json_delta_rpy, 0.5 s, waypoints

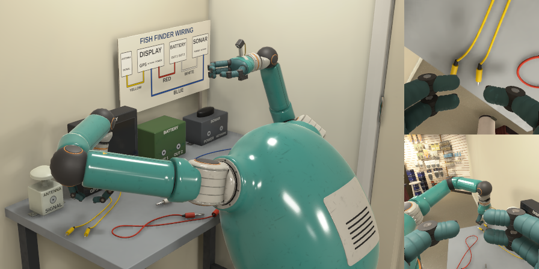R 353 -142 389, 14 99 -7, 99 -15 -6, 24, tips 0 -21 129, 12 20 130, -12 20 130. L 465 294 84, 1 27 -96, -81 -56 -17, 24, tips 0 21 129, 12 -20 130, -12 -20 130. Base. Camera -749 1293 869, 59 -73 -35, -78 -63 1

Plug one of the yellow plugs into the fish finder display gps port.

{"right": {"position": {"x": 0.1, "y": -0.1, "z": -0.4}, "thumb": {"thumb_x": 0.0, "thumb_y": -0.1, "thumb_z": -0.4}, "index": {"index_x": 0.0, "index_y": 0.4, "index_z": 0.1}, "middle": {"middle_x": 0.0, "middle_y": 0.4, "middle_z": 0.1}}, "left": {"position": {"x": -18.1, "y": 25.7, "z": -85.8}, "rotation": {"roll": 0.4, "pitch": -0.2, "yaw": 0.0}, "thumb": {"thumb_x": 0.0, "thumb_y": 0.7, "thumb_z": 1.3}, "index": {"index_x": 0.0, "index_y": -0.2, "index_z": 0.1}, "middle": {"middle_x": 0.0, "middle_y": -0.2, "middle_z": 0.1}}, "base": {"forward": -0.1, "left": 0.0, "turn_left": 0.0}}
